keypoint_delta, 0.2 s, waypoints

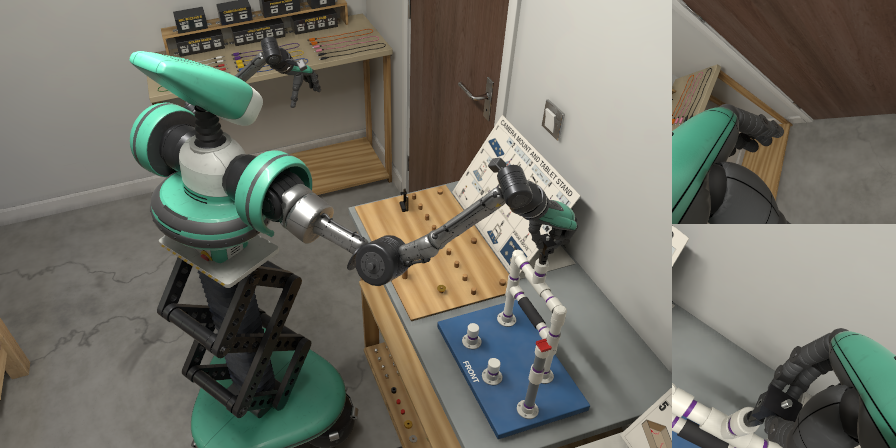R 381 913 938, 3 100 1, 96 -3 28, 15, tips 14 32 123, 24 62 125, 5 62 124, -10 43 56, -22 42 51. L -167 991 1739, 0 100 0, -63 0 -77, 96, tips 15 12 123, 21 -106 124, 4 -106 125, -13 -107 122, -28 -104 102. Base. Camera 1298, -5 66 75, 100 7 0

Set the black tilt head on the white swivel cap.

R501509501510499503483500496t504527489i498488496m500485493r500499501l500500500 L499500500501500500501500500 B500500500
